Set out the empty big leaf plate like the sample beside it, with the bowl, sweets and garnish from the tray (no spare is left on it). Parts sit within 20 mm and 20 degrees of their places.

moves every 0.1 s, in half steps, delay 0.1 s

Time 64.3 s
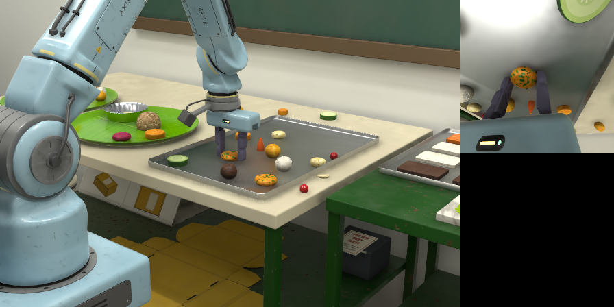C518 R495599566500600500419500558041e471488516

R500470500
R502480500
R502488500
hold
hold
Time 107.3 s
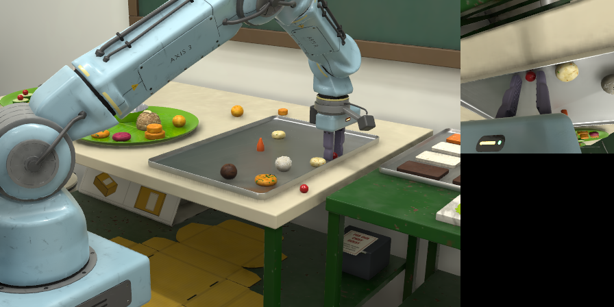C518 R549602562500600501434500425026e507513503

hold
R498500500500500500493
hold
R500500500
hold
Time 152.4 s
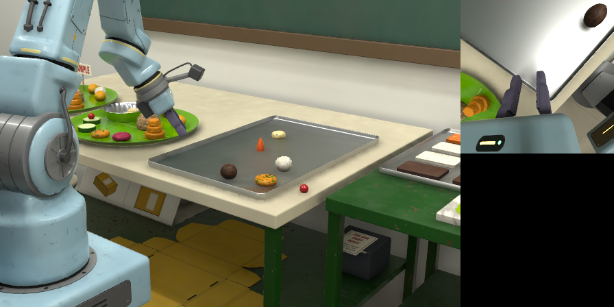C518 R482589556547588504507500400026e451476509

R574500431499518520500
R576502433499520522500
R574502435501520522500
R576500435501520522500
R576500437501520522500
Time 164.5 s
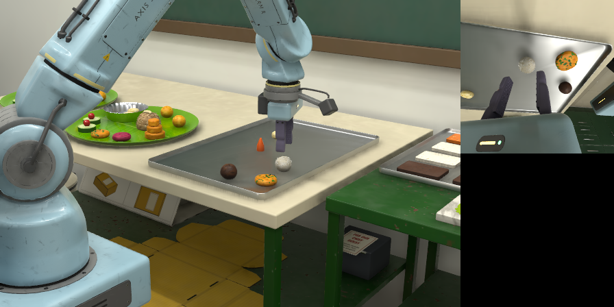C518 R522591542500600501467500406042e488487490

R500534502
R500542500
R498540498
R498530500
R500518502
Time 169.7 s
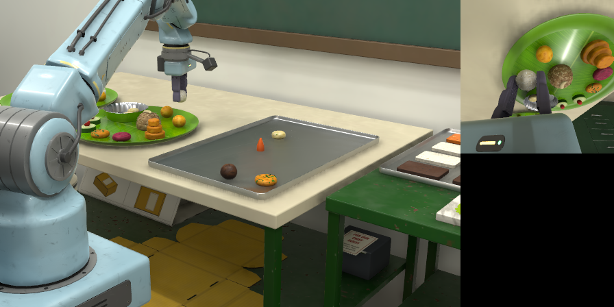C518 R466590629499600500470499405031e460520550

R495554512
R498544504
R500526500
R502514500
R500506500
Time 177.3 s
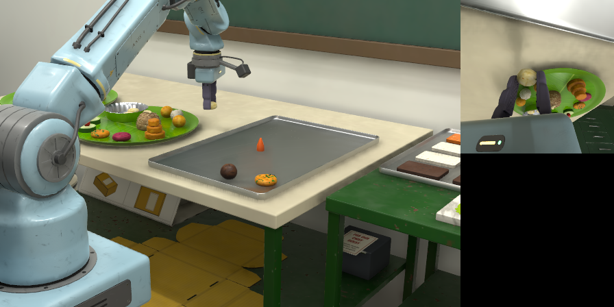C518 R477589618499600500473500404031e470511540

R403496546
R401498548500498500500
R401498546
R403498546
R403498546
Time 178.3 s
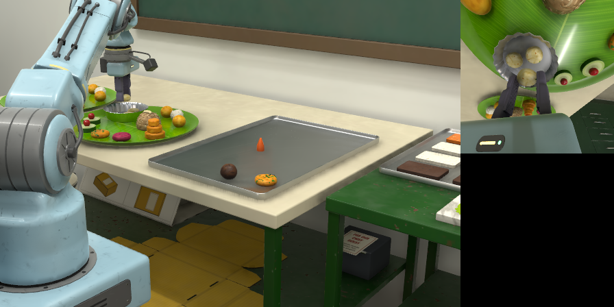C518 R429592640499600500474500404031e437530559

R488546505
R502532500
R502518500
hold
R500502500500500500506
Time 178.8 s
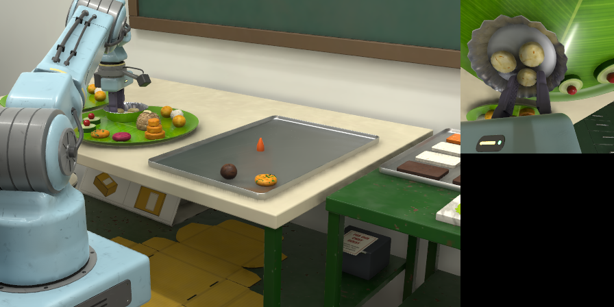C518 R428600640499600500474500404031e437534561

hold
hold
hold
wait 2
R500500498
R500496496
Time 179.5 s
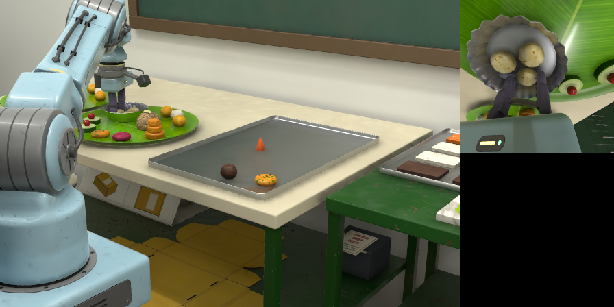C518 R428600640499600500474500404037e437533561

R500486498
R502472498
R511454491
R529442478500500500491
R554456461e550436465
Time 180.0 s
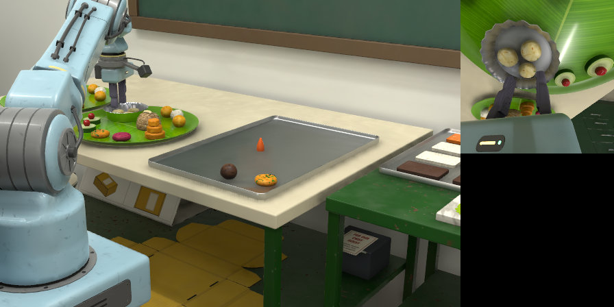C518 R431591638500600500474500404035e439526558

R571478446
R580490437500502500500
R578492435
R580496437
R582498437
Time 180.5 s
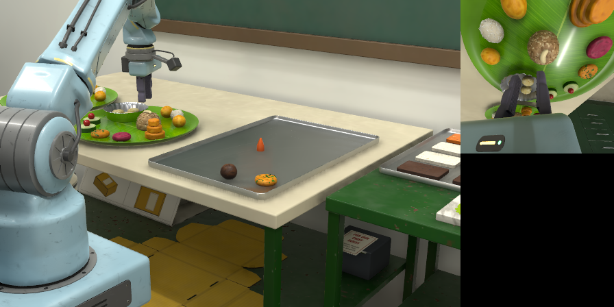C518 R454587620500600500473500404028e456509545

R582498437
R580498439498502500500
R580498437
R580498437
R582498437
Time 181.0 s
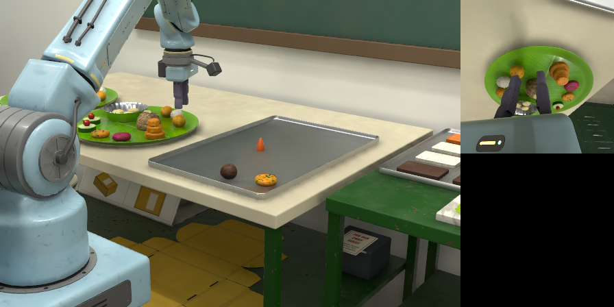C518 R477587603500600500472500404028e469500532

R582498437
R580498437500502500500
R580498437
R580500437
R578502437
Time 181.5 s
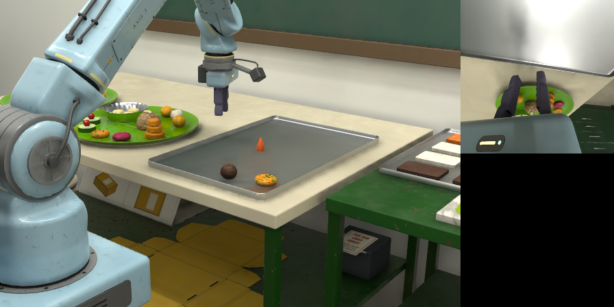C518 R497586588500600500472500404028e479495519

R573506444
R563508450500502500500
R548514463
R532518474
R515516487
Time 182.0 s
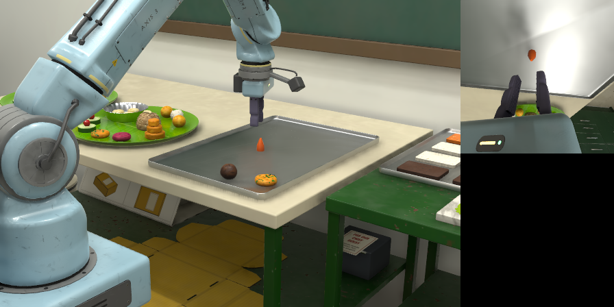C518 R513590576500600500471500404028e486496511

R506512496
hold
hold
hold
hold
R500518500
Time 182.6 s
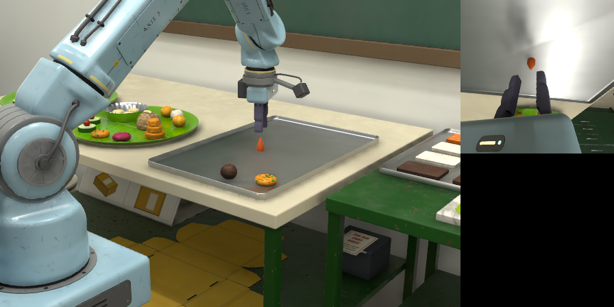C518 R514591575500600500471500404028e487496512

R500534500
R500544500
R500544500
R500534500
R500518500
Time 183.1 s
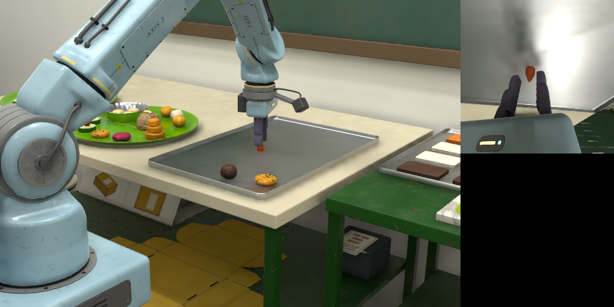C518 R514601576499600500471500404028e490501515

R500506502
R502502506
hold
hold
R500498502500500500492
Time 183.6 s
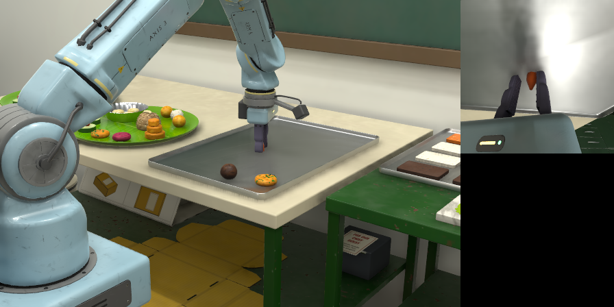C518 R514602576500600500471500404028e490502515

hold
R500500500
hold
R500500500500500500496
hold
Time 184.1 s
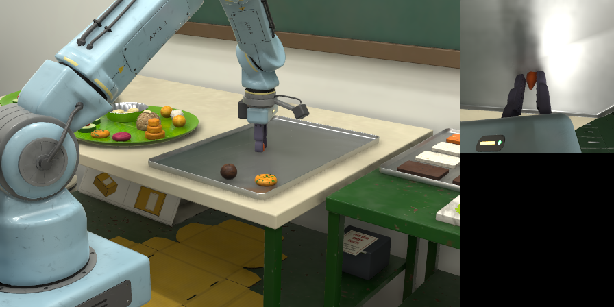C518 R514602576500600500471500404016e490502515

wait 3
R500494500
R500488500
R500476500
R500468500
R500470500
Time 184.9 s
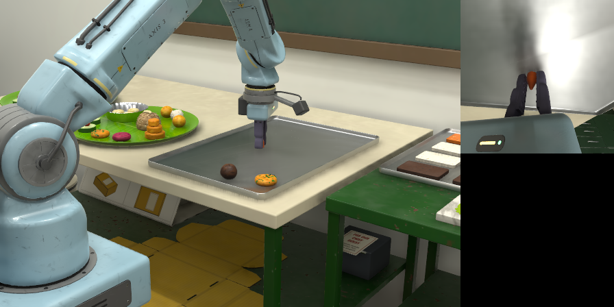C518 R514597576500600500471500404016e489500514

R500478500
hold
hold
hold
R500500500
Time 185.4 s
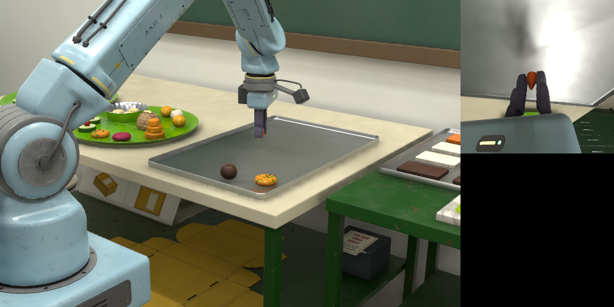C518 R514594577500600500471500404016e488499513

R498498500
R488490505
R471482512
R445478523
R422476533
R406478538
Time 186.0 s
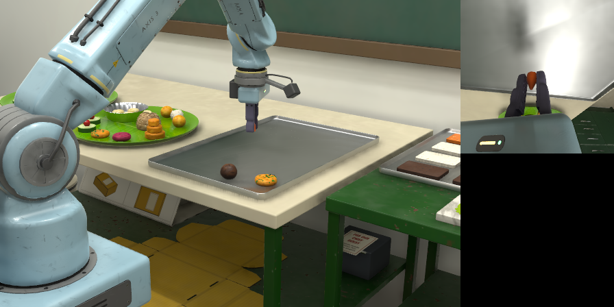C518 R502590581500600500471500404016e482495515

R402484540500498500500
R400486542
R398488540
R398488540
R402492540
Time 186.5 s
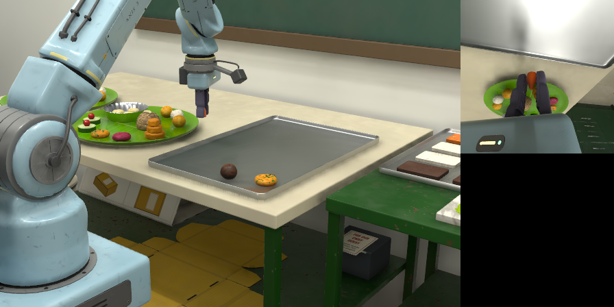C518 R477586590500600500472500404016e468492522

R408498540
R418506535
R441518526
R467526514502498500500
R488524505
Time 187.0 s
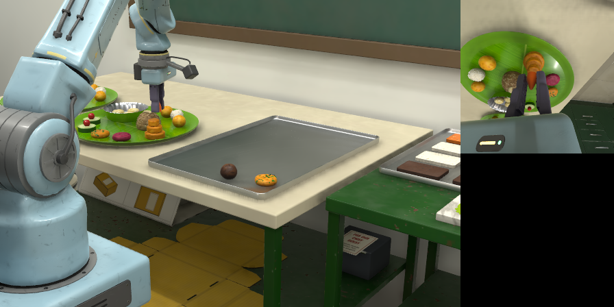C518 R456589599500600500472500404016e460494530

R496516500
hold
R500502500500500500505
hold
hold
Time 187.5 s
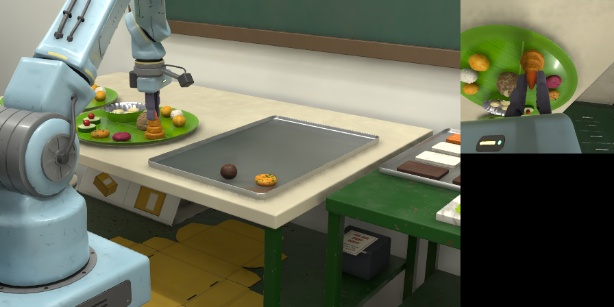C518 R455591599500600500472500404020e460495531

hold
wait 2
R500500498
R500498496
R500488498
R500474498
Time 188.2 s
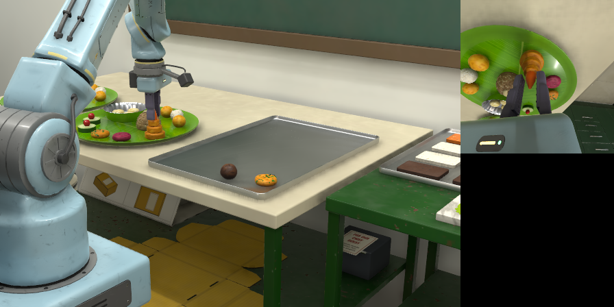C518 R455589599500600500473500404021e460494530

R500452492
R499436484500500500540
R496430464500500500540
R495432442498500500540
R494436432500500500540
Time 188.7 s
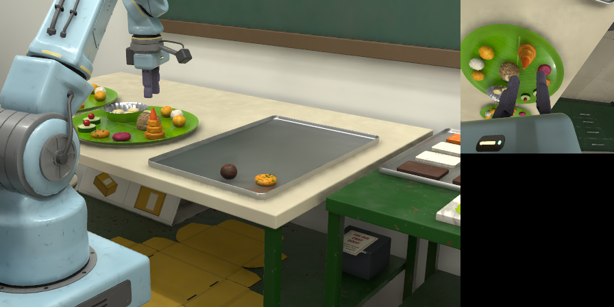C518 R454572589500600500472500404050e457484519

R494442430500500500529
R494450434
R495460442
R495476456
R496490466
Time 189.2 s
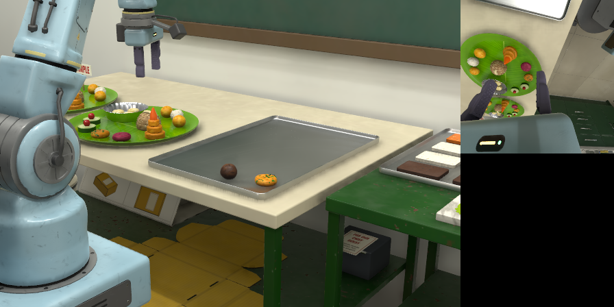C518 R453561574500600501473501404072e451473502

R499502480
R500506492
hold
hold
hold
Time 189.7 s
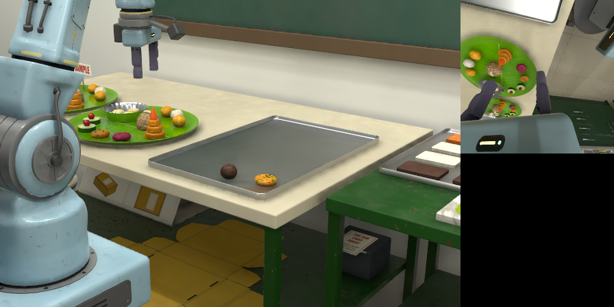C518 R453562572500600500473500404072e450472500

hold
hold
hold
hold
hold
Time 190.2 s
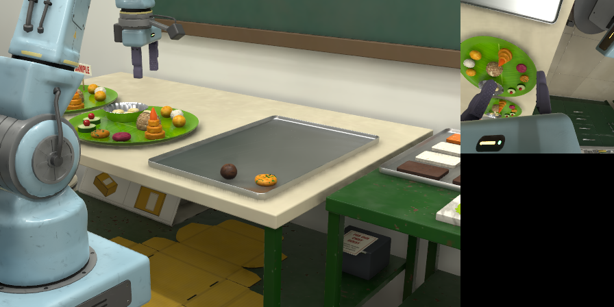C518 R453562572500600500473500404072e450472500

hold
hold
hold
hold
hold
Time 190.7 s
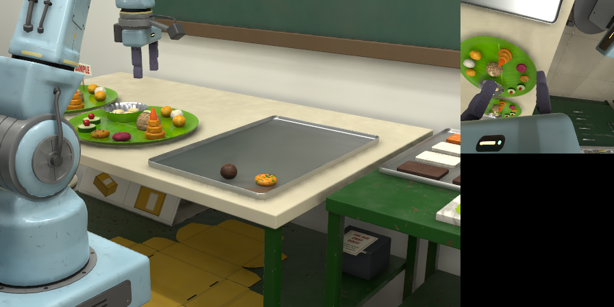C518 R453562572500600500473500404072e450472500

done
